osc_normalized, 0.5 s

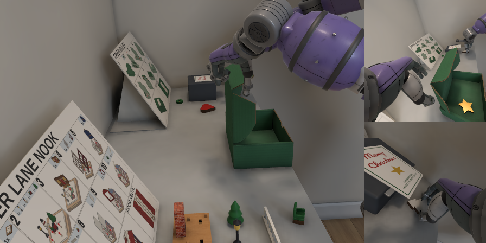R 509 -509 795, 0 -2 -100, -2 -100 2, 31, tips 15 23 124, 24 70 125, 6 67 124, -10 40 62. L 602 81 1014, -7 -32 -95, -66 72 -19, 62, tips 15 -8 124, 24 -85 125, 7 -85 125, -10 -40 67. Base. Camera 707 864 1273, 2 -92 -40, -100 1 -7

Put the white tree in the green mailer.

[-0.001, 0.000, 0.059, 0.000, 0.000, 0.000, 0.70, 0.000, 0.010, 0.004, -0.002, -0.020, -0.004, -0.001, -0.009, 0.003, 0.000, 0.007, -0.028, 0.000, 0.000, 0.000, 0.000, 0.000, 0.000, -0.29, 0.000, 0.000, 0.000, 0.000, 0.000, 0.000, 0.000, 0.000, 0.000, 0.000, 0.000, 0.000, 0.000, 0.000, 0.000]
